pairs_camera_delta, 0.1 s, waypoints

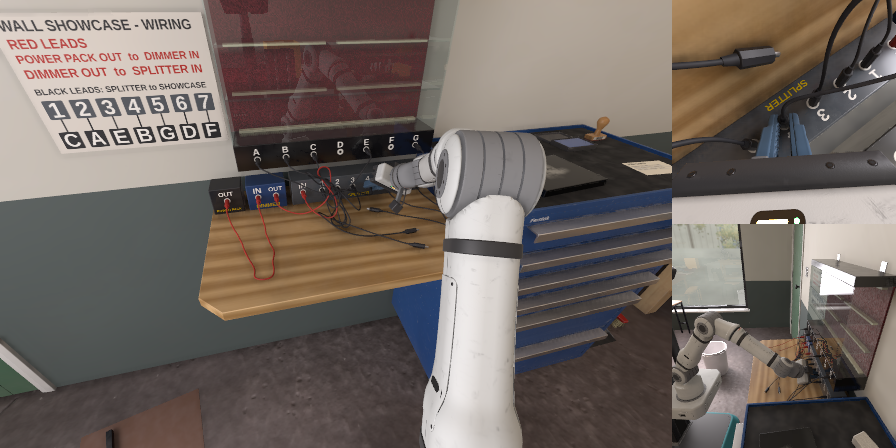R 103 -115 890, -52 5 85, -82 -31 -48, 12. Base. Camera 480, 0 -81 -59

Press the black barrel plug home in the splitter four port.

position x=+0 y=+1 z=-1 rotation rx=+0.3 ry=+0.1 rz=+0.2 grip=+11 | base forward=-1 left=+0 turn_left=+0.0
